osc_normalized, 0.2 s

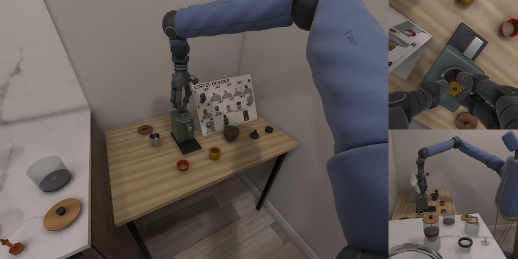R 868 -194 220, 0 0 -100, -63 77 0, 8, tips 0 -17 176, 15 14 178, -15 13 177. Base. Head -17 37. Camera 140 -30 635, 76 -23 -61, -30 -96 0

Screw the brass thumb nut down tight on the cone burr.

[-0.003, 0.001, -0.004, 0.004, 0.013, -0.595, 1.00, 0.000, 0.000, 0.000, 0.000, 0.000, 0.000, 0.000, 0.000, 0.000, 0.000, 0.000, 0.000, 0.000, 0.000]
